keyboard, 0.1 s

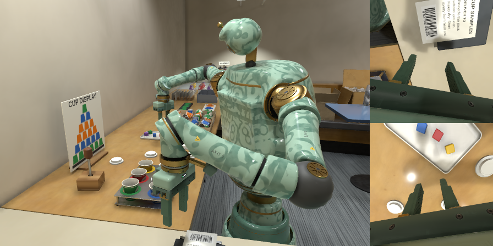R -117 402 1411, 0 100 0, 76 0 65, 33. L -25 386 552, -1 100 0, -53 0 -85, 57. Base. Camera 518, 0 28 96, 100 1 0

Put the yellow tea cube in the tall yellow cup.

R> d4 f5 w19 q2
